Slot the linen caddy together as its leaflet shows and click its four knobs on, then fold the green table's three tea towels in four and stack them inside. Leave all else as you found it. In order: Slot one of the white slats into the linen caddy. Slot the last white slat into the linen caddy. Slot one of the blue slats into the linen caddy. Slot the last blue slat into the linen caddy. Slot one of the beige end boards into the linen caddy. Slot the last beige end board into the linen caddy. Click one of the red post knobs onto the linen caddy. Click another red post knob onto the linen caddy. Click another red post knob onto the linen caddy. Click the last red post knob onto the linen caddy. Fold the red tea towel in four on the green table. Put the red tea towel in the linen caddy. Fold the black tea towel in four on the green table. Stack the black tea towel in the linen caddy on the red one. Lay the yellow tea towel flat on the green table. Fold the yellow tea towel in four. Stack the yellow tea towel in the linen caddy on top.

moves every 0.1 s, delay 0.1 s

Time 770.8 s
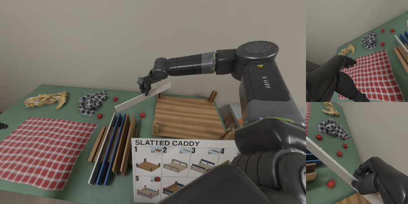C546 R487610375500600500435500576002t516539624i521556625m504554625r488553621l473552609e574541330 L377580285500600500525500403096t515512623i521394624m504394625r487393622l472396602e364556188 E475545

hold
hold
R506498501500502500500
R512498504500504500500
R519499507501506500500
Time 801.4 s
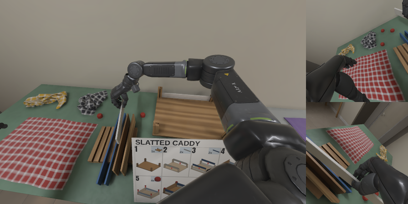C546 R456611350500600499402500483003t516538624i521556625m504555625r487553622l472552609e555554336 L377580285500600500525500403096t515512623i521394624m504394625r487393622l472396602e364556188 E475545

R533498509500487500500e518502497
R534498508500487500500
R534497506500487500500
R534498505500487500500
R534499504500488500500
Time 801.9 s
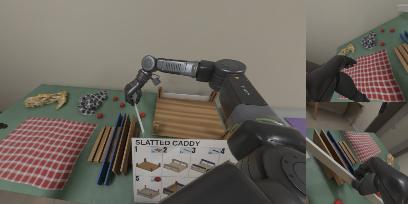C546 R475610355499600500410499457003t516538624i521556625m504555625r487553622l472552609e564556334 L377580285500600500525500403096t515512623i521394624m504394625r487393622l472396602e364556188 E475545

R535499503500488500500
R535499501500488499500
R535498500500487499500e515498495
R535499497500486500500e515497495
R534499495500486500500
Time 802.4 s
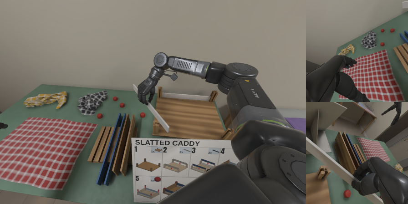C546 R492610356500600500422500438003t516538624i521556625m504555625r487553622l472552609e573558331 L377580285500600500525500403096t515512623i521394624m504394625r487393622l472396602e364556188 E475545

R534500493500487500500
R534500492500487500500
R534500490500487499500t498515494m500497499r501497499
R533500489499487499500
R532500488499487500500
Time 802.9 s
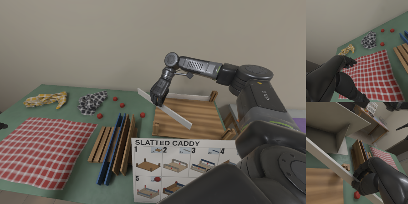C546 R510611353499600500439500421003t515538624i521556625m504555625r487553622l472552609e582558327 L377580285500600500525500403096t515512623i521394624m504394625r487393622l472396602e364556188 E475545

R531501486500487500500
R531502486500487500500e519495489
R532502485500487499500e517497489
R531501484500487499500e518498488
R530502484500487500500
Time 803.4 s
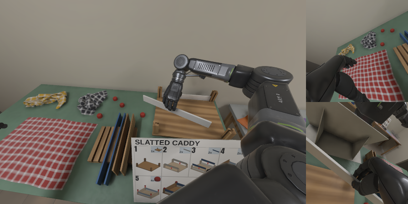C546 R525611346499600500457499410003t515538624i521556625m504555625r488553622l472552609e591557322 L377580285500600500525500403096t515512623i521394624m504394625r487393622l472396602e364555188 E475545

R530504483499488500500
R529503483499488499500
R528505481500489498500
R526507480500489498500
R523507480500490499500
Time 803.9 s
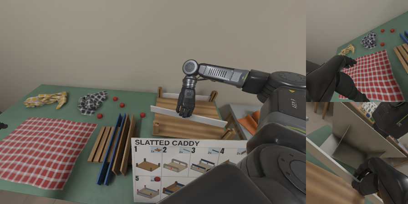C546 R540614338500600499479499402003t515538624i521556625m504555625r488553622l472552609e601557315 L377580285500600500525500403096t515512623i521394624m504394625r487393622l472396602e364556188 E475545

R519507482499492499500
R515505486499494499500
R511503490500495499500
R505501494
hold
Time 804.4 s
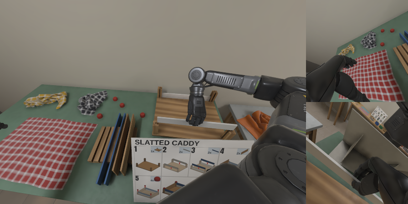C546 R551618328502600500495500400003t515538624i521556625m504555625r488553622l472552609e607558309 L377580285500600500525500403096t515512623i521394624m504394625r487393622l472396602e364556189 E475545

R500500500499500500500
hold
R500499500
hold
hold
hold
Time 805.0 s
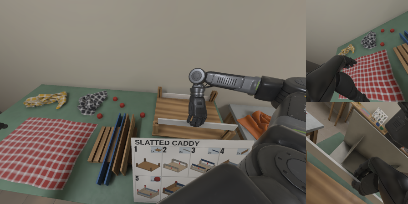C546 R551618328502600499495499400003t515538624i521556625m504555625r488553622l472552609e607558308 L377580285500600500525500403096t515512623i521394624m504394625r487393622l472396602e364556189 E475545

hold
R499500500
hold
hold
R500499500
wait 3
R500500501
R500500501500500501500
R500500501500499502500
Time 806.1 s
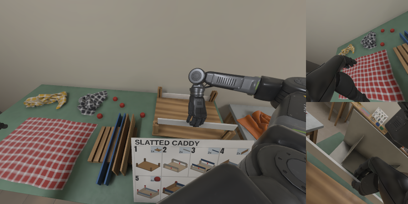C546 R551618328502600499495499400003t515538624i521556625m504555625r488553622l472552609e607558309 L377580285500600500525500403096t515512623i521394624m504394625r487393622l472396602e364556189 E475545

R500500502499499502500
R501501502
R500501502499499501500
R500501502500499502500
R500501501
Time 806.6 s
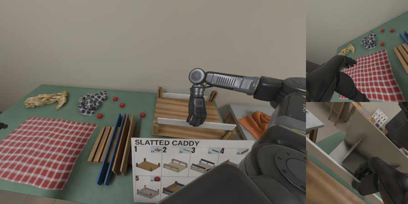C546 R551619329499600498497498400003t515538624i521556625m504555625r488553622l472552609e606558309 L377580285500600500525500403096t515512623i521394624m504394625r487393622l472396602e364556189 E475545

R501502501500500501500
R500502501
R500502500
R500502499
R500502499
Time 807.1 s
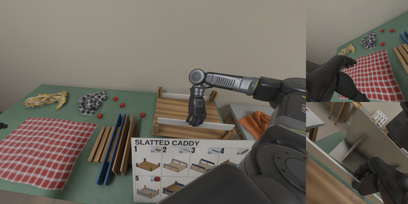C546 R551620330498600498497497400003t515538624i521556625m504555625r488553622l472552609e606559309 L377580285500600500525500403096t515512623i521394624m504394625r487393622l472396602e364556189 E475545

hold
hold
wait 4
R500500500
hold
R500501500
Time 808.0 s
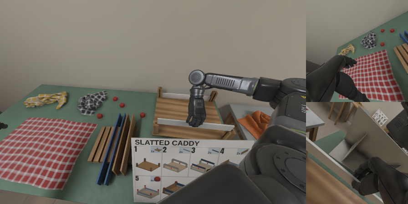C546 R551621330498600498497498400003t515538624i521556625m504555625r488553622l472552609e606559309 L377580285500600500525500403096t515512623i521394624m504394625r487393622l472396602e364556189 E475545

R500502500
R500502500
R500502500
R500502500
R500502500
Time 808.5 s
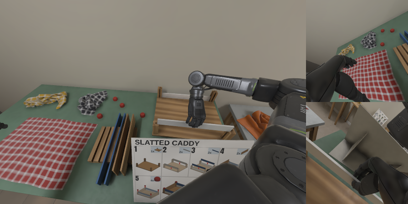C546 R551623330498600498497497400003t515538624i521556625m504555625r488553622l472552609e606559309 L377580285500600500525500403096t515512623i521394624m504394625r487393622l472396602e364556189 E475545

R500502500
R500503499
R500503499t498514495i499489496m501497499
R500502500
R500501500
